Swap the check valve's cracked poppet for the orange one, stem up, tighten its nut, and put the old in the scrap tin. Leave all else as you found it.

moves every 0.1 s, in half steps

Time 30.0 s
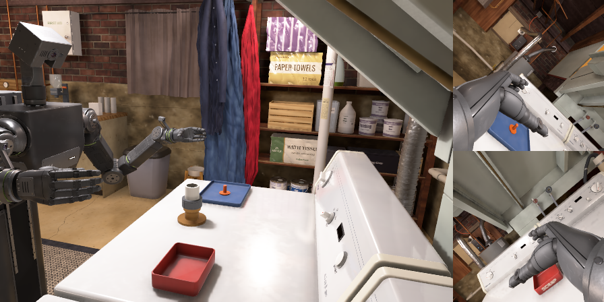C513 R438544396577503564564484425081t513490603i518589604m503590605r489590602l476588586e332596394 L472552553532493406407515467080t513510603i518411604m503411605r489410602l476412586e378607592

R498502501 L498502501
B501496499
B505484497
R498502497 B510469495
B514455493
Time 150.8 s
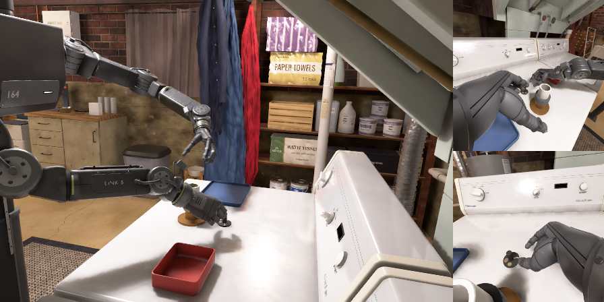C513 R501589450533571562588500453012t512522605i513557605m505537562r491533555l482533550e399549400 L481559497456566439419500559078t513506604i517415605m503415605r490415602l477417588e421506569

hold
hold
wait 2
R497502499
L494500499
L491500496
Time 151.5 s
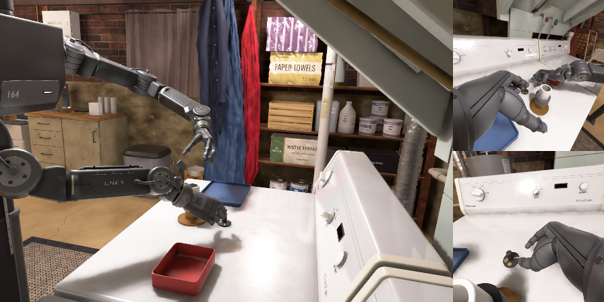C513 R501589450533571562588500453012t512522605i513557605m505537562r491533555l482533550e399549400 L481559497456564438418500558078t513506604i517415605m503415605r490415602l477417588e420506569

L490498495
hold
hold
hold
R505510511
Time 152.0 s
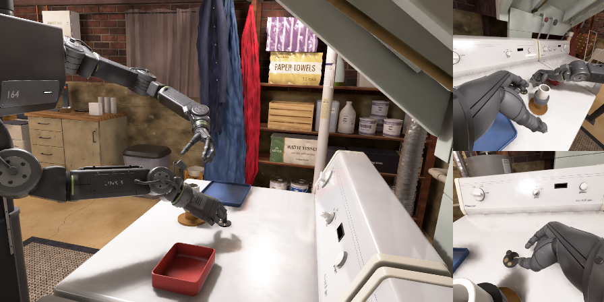C513 R501589450533571562588500453012t512522605i513557605m505537562r491533555l482533550e399549400 L480559497456564438418500558078t513506604i517415605m503415605r490415602l477417588e420506569

R512520523500502500500
R518526536
R521526537e534476547
R518520536e533474538
R515514528t501504500i500497500e531474527
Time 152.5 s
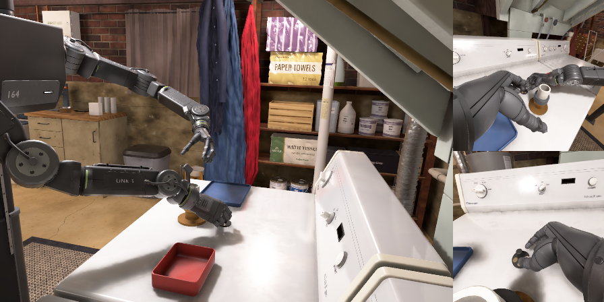C513 R505593457534571562588500452012t512522605i513557605m505537562r491533555l482533550e403546408 L480559497456564438418500558078t513506604i517415605m503415605r490415602l477417588e420506569

R509508518t500506500i500495500e523480518
R504502510t500506500i500494500e517484508
Rt500506500i500494500e510490501
Rt500505500i501494500
Rt500502499i500497499
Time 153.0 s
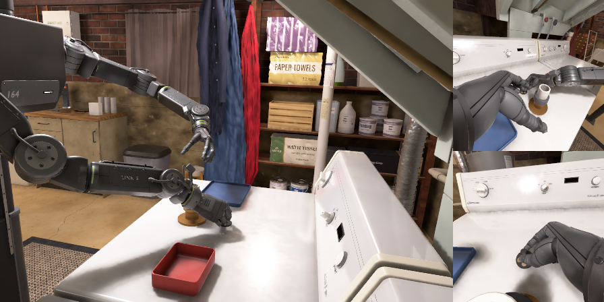C513 R506594459534571562588500452003t512528605i513551606m505537562r491533555l482533550e406543410 L480559497456564438418500558078t513506604i517415605m503415605r490415602l477417588e420506569

R499502498t500507497i501493497m500500499r500501499l501500499
Rt501510496i502490496m500500497r500500497l501500498
hold
Rm500500497r500500498l501500498
R496486498i501491497m500500497r500500498l500500498
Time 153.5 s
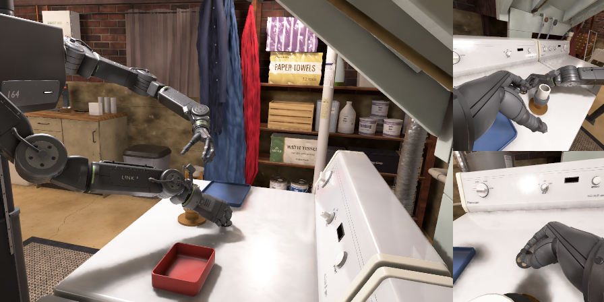C513 R506594459534571562588500452002t512529604i514550605m505537559r492534553l483533547e406543410 L480559497456564438418500558078t513506604i517415605m503415605r490415602l477417588e420506569

R496460498r500500498e507494470
R492438484e503496444
R483428459500504500500m500500497r500500498l500501498e494502423
R472440425500506500500e476510406
R462462394500510500500e459514398
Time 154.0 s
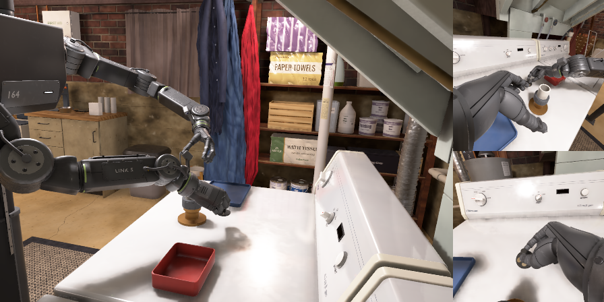C513 R504583452535571560586500450002t512529604i513550605m505537555r492533550l482534545e405544399 L480559497456564438418500558078t513506604i517415605m503415605r490415602l477417588e420506569

R453482373502510499500m500500498r500501498l500501498e443518399
R451494363502512499500
R449498359502512499500
R451498358500512500500
R451502358500512500500m500501499r500501499
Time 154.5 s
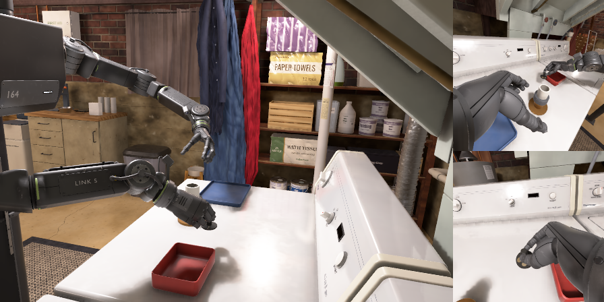C513 R495581425541571558582500443002t512529604i513550605m506537553r492534548l482535543e392547379 L480559497456564438418500558078t513506604i517415605m503415605r490415602l477417588e419506569

R451506358500510500500e439482406
R454510371
R462512394500504500500
R472510425
R483508459
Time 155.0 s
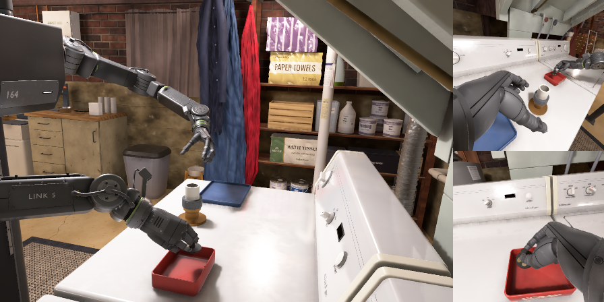C513 R488582404543571556579500439002t512529604i513550605m506538553r492535547l482535543e381544364 L480559497456564438418500558078t513506604i517415605m503415605r490415602l477417588e420506569

hold
hold
L497502499
hold
R499504498
R500518500
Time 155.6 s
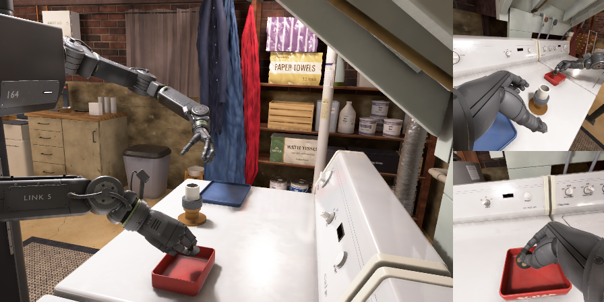C513 R487582402543571556579500439002t512529604i513550605m506538553r492535547l482535543e380543363 L480559497456564438418500558078t513506604i517415605m503415605r490415602l477417588e420506569

R503534501
R501548502
R501550502
R497544499
R497536499t501507498i501493498r500501500
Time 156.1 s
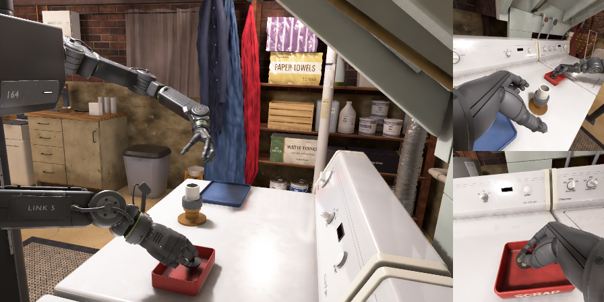C513 R488590402543571556579500439002t512529604i513550605m506538553r492535547l482535543e381546366 L480559497456564438418500558078t513506604i517415605m503415605r490415602l477417588e420506569

R496524498t500502499i500498499
Rt500499500i500501500r500499500
Rt500499500i500501500r500499500
Rt500498500i500502500
R498502501t500498500i500502500
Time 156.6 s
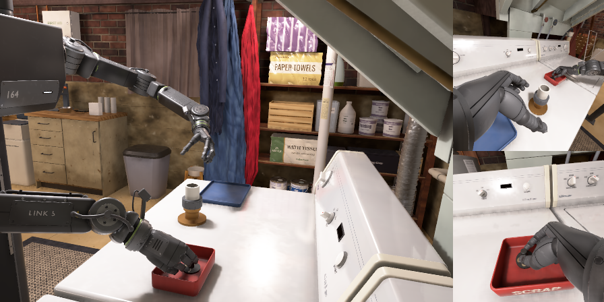C513 R488593402543571556579500439006t512527604i513552605m506538553r492535547l482535543e381546368 L480559497456564438418500558078t513506604i517415605m503415605r490415602l477417588e420506569

Rt500494500i500505500m500500501r500500501l500500501
Rm500500502l500500502
Ri499504500m500499506r500499505l500499503
Rr500499504l501498505
R495486496t501496500i500504500m500500504
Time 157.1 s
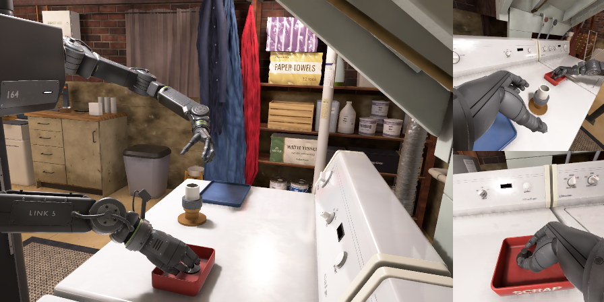C513 R488593402543571556579500439013t512522604i512558605m506537557r492534551l482534546e381547368 L480559497456564438418500558078t513506604i517415605m503415605r490415602l477417588e420506569

R492460491t500496500m500501503r500500502l500500502
R483428477t500495500i500504500m500500502l500500502e490464447
R472402463t500493500i500507500m500499503r500500502
R461386449t500496500i500504500
R454382442t500492500i500508500r500500502
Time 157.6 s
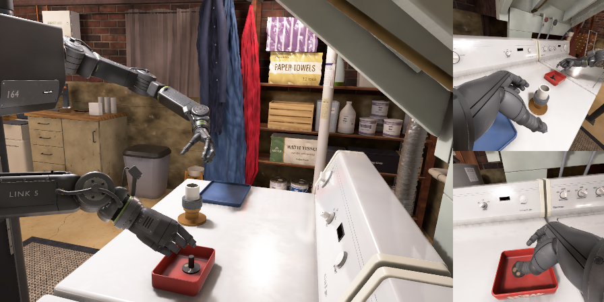C513 R484577396543571555579500439024t512514604i513565606m506536562r492534554l482533550e377541358 L480559497456564438418500558078t513506604i517415605m503415605r490415602l477417588e420506569

R452388443t500497500i500503500
R459406450t500492500i500507500
R469432465t500492500i500507500
R483462480
hold
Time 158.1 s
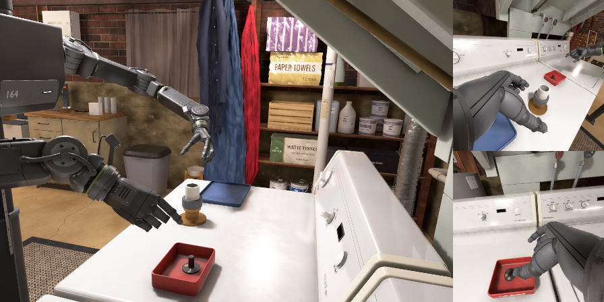C513 R477561388543571555579500439040t512504604i513575606m506536562r492534555l482533550e371530347 L480559497456564438418500558078t513506604i517415605m503415605r490415602l477417588e420506569

hold
hold
hold
hold
hold
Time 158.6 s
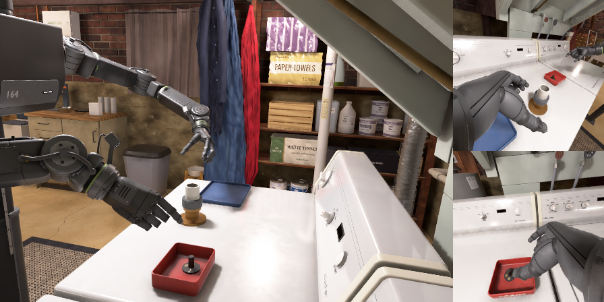C513 R477561388543571556579500439041t512503604i513575606m506536562r492534555l482533550e371529346 L480559497456564438418500558078t513506604i517415605m503415605r490415602l477417588e420506569

hold
hold
hold
hold
hold
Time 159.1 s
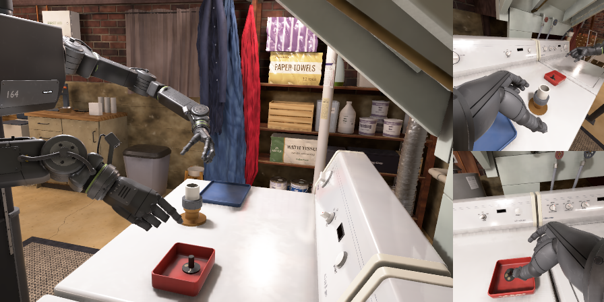C513 R477561388543571556579500439041t512503604i513575606m506536562r492534555l482533550e371529346 L480559497456564438418500558078t513506604i517415605m503415605r490415602l477417588e420506569

done
